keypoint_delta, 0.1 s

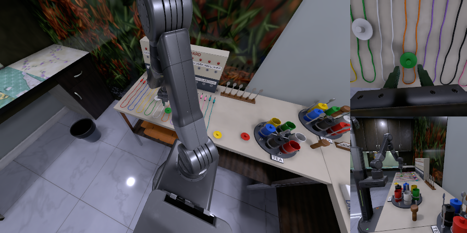R -51 625 531, 0 100 0, 97 0 -24, 41. Base. Camera 699, 0 82 57, 100 0 0

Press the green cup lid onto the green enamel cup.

R500525500501499500501499499 B500500500
